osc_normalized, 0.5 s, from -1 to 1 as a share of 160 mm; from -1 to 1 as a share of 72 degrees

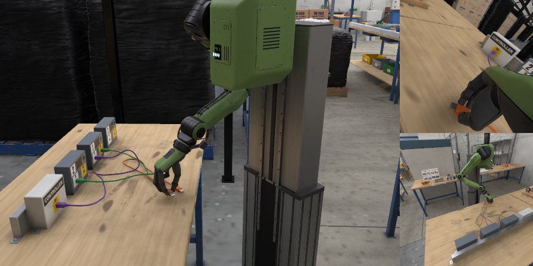R 202 -202 34, 4 8 -100, 99 -11 3, 10, tips 14 33 124, 25 57 126, 7 59 125, -10 41 59. Base. Camera 700 799 645, -50 -80 -35, -84 54 -2

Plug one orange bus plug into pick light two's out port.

[0.231, -0.470, 0.173, 0.016, 0.120, -0.280, 1.00, 0.000, 0.000, 0.000, 0.000, 0.000, 0.000, 0.000, 0.000, 0.000, 0.000, 0.006, -0.009, 0.000, 0.000, 0.000]
